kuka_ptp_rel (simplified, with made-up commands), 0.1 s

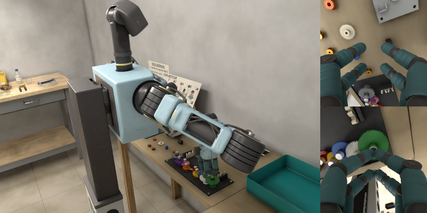R joints 52 64 -86 139 -124 84 1, 283 -184 77, 0 0 -100, -25 -97 0, 0, tips 19 -6 131, 19 8 131, -19 8 131, -19 -6 131. L joints 91 65 -118 130 -108 69 53, 342 224 92, 0 0 -100, 97 -25 0, 21, tips 19 18 131, 19 -19 131, -19 -19 131, -19 19 131. Torso joints 799. Base. Camera -249 -930 727, 39 85 -36, 89 -45 -8

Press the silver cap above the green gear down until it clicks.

R: PTP_REL {A1 -0.46, A2 -0.22, A3 -0.37, A4 -0.56, A5 -0.72, A6 -0.49, A7 -0.09}
R: GRIP(0.3)
R: SET_thumb({thumb_x 0.0, thumb_y 1.0, thumb_z -0.9})
R: SET_index({index_x 0.0, index_y -1.3, index_z -0.9})
R: SET_middle({middle_x 0.0, middle_y -2.2, middle_z -1.1})
R: SET_ring({ring_x 0.0, ring_y 2.7, ring_z -1.2})
L: GRIP(21.1)
